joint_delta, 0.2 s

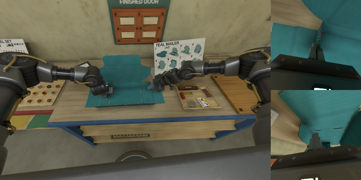R joints 88 39 -119 98 -21 0 63, 582 -153 58, 28 58 -77, -96 19 -21, 0. L joints 88 21 -115 102 -58 -36 -15, 581 147 32, 49 -2 -87, -5 -100 0, 2. Torso joints 752. Base. Camera 123 -8 621, 62 -6 -78, -9 -100 0

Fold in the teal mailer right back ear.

R459549500463595518451500 L494499498488510506487498 B500500500
